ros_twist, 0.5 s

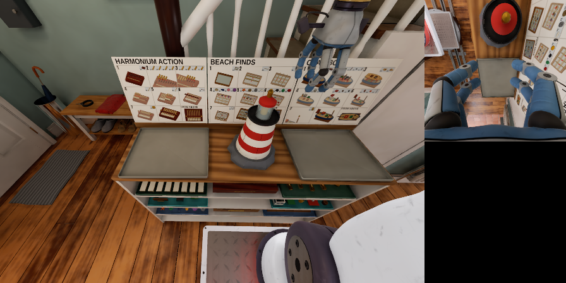R 695 -81 359, 0 -1 -100, 100 0 0, 58, tips 19 -37 147, 18 37 146, -18 37 146, -18 -37 146. Base. Camera 292 191 552, 66 1 -76, 2 -100 0

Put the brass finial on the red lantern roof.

twist: {linear: {x: -0.028, y: -0.089, z: -0.001}, angular: {x: 0.00, y: 0.00, z: 0.00}}
gripper: {position: 0.060}
thumb: {thumb_x: 0.000, thumb_y: 0.000, thumb_z: 0.000}
index: {index_x: 0.000, index_y: 0.000, index_z: 0.000}
middle: {middle_x: 0.000, middle_y: 0.000, middle_z: 0.000}
ring: {ring_x: 0.000, ring_y: 0.000, ring_z: 0.000}
cmd_vel: {linear: {x: 0.000, y: 0.000}, angular: {z: 0.000}}
